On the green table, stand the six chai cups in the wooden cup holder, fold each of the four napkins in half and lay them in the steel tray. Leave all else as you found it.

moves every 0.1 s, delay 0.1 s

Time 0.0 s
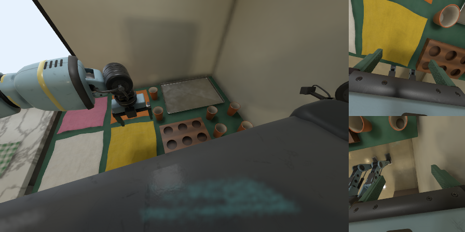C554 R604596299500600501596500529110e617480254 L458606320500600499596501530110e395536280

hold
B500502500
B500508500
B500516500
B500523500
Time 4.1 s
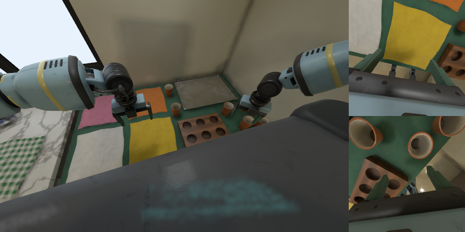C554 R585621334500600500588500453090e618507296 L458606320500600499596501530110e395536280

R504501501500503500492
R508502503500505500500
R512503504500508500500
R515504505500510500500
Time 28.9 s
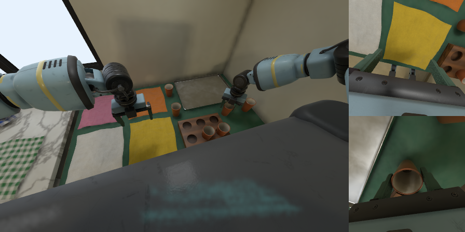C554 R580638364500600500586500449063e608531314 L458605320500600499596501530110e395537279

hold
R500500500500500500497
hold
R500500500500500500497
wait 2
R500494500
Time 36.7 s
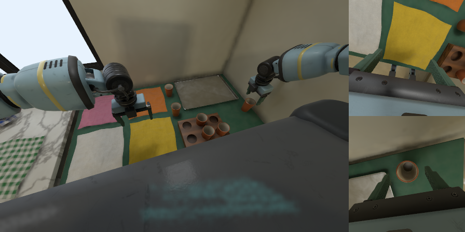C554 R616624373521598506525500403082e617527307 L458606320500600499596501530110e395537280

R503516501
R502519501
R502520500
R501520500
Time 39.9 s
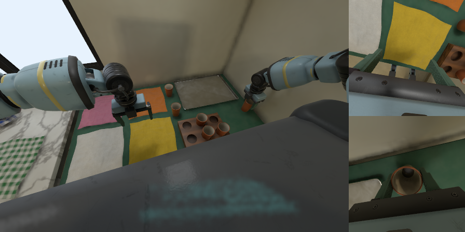C554 R617638373521598506525500403060e612535311 L458606320500600499596501530110e395537280

R499477500
R498471500499500500500
R497469499499499500500
R495471497500498500500
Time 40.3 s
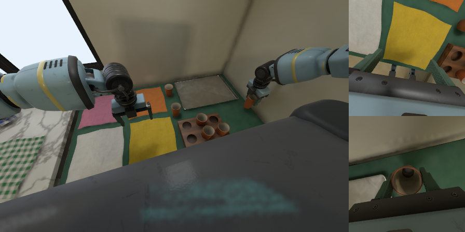C554 R617627373521598505525500403059e615530309 L458606320500600499596501530110e395537280

R486479494500495500500
R477486490499491500500
R469493486499488500500
R464497485500487500500
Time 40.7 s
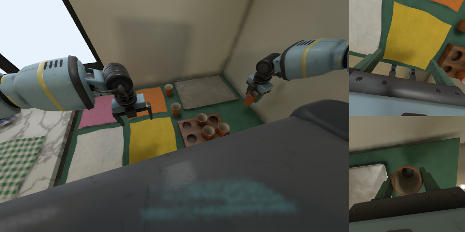C554 R609619370521598507535499406059e618524305 L458606320500600499596501530110e395537280

R461500484500486500500
R460500483500485500500
R461499483500485500500
R461499483500485500500
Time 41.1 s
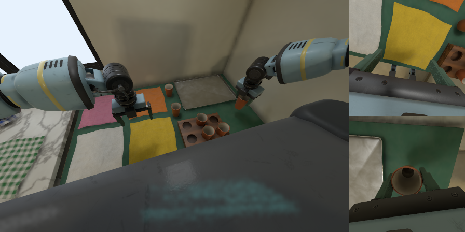C554 R593619363519597512554499416059e617520304 L458606320500600499596501530110e395537280

R461499483499485501500
R461499483499485501500
R461499483500486500500
R461500483500486500500
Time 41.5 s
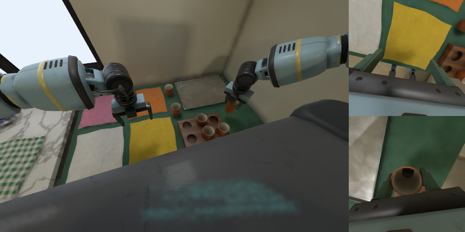C554 R576618355516598515572499430059e613517306 L458606320500600499596501530110e395537280

R462500484500486500500
R465501485500487501500
R473505488500490501500
R483510492499493500500
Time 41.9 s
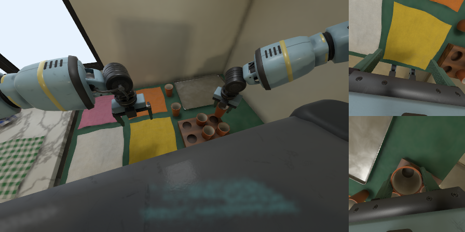C554 R560619349512598518584500446059e605514311 L458606320500600499596501530110e395537280

R492512496
R498512499500499500500
R500507500
hold
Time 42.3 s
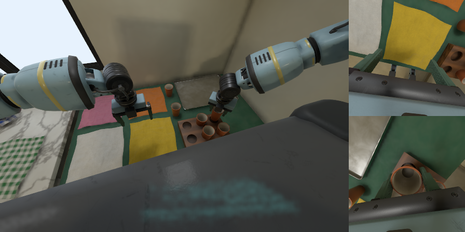C554 R557624347512598518586499450059e601516315 L458606320500600499596501530110e395537280

hold
R500504500
R500510501
R500513500
R500513500500500501500
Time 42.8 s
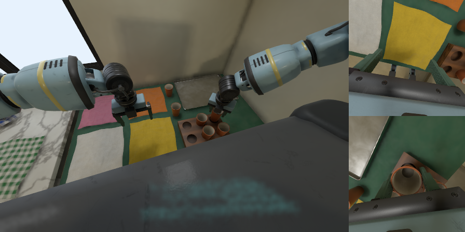C554 R557626347512598518586499450059e600518316 L458606320500600499596501530110e395537280

R500513500
R500513500
R500511500501500500500
R500509500
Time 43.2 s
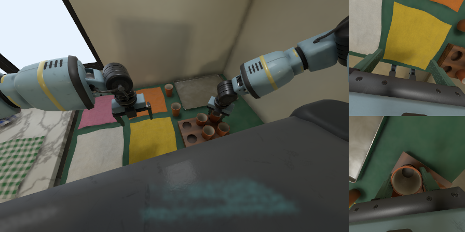C554 R557632347511598518586500449059e599521317 L458606320500600499596501530110e395537280

R500506500
hold
hold
hold
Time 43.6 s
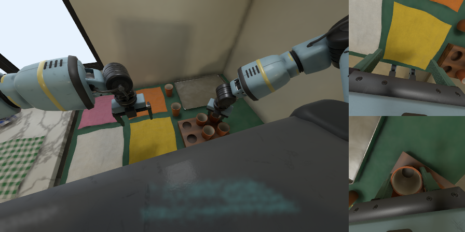C554 R557634348511598519586501449060e598523318 L458606320500600499596501530110e395537280

R500501500500500500519
hold
hold
hold
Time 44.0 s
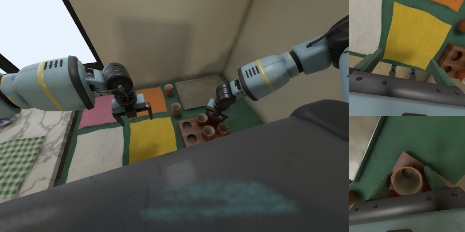C554 R557635347511598519586500450079e598523318 L458606320500600499596501530110e395537280

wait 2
R500493500
R500486500
R500477500
R500471499499500500500
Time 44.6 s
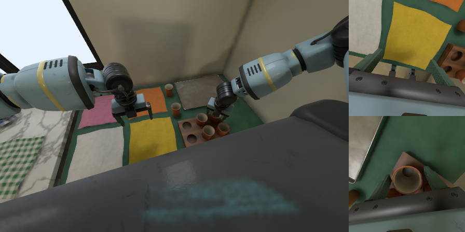C554 R557632347511598519586501449079e599521317 L458606320500600499596501530110e395537280

R501467499
R502466500499499500500
R506465499499497500500
R511463499498496501500
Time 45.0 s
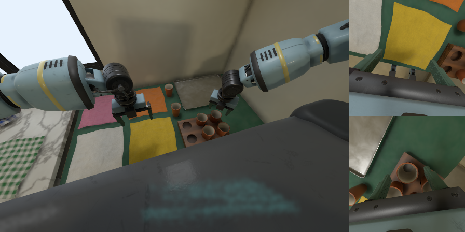C554 R557618347510598519587500450079e604513312 L458606320500600499596500530110e395537280

R516461499496494501500
R519459499496492501500e530496471
R519459498496492502500
R519460498496493502500
